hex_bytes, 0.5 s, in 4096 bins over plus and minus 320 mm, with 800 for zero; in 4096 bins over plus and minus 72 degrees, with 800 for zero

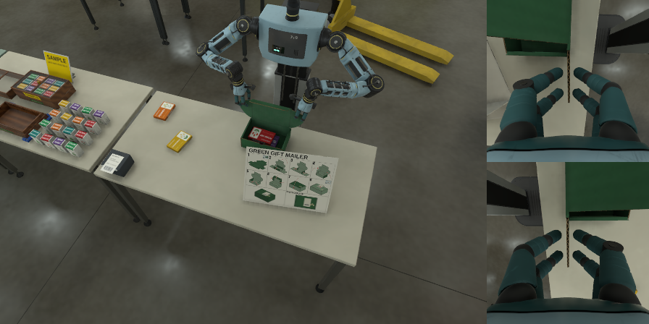R -45 1194 1200, 20 98 -6, -37 2 -93, 15, tips 18 -16 131, 19 15 131, -19 15 131, -19 -16 131. L 246 1194 1087, -18 98 9, 35 -2 94, 14, tips 19 16 131, 19 -15 131, -19 -15 131, -19 16 131. Base. Camera 2190, -4 83 56, 100 4 0

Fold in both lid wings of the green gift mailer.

801803807800800800FFF8008338008007D77FF8007D87FF80082E7FD800800809800800800FED8007CD80280082F80080082F8008007D6800800800800
